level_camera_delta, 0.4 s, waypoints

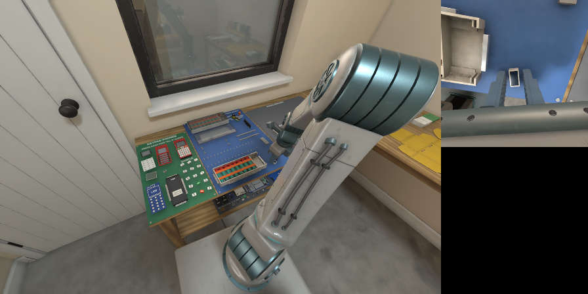R 242 567 465, -7 99 9, 77 0 64, 24. Base. Camera 586, 0 72 69, 100 0 0

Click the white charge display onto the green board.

R500496499500500500476 B500500500
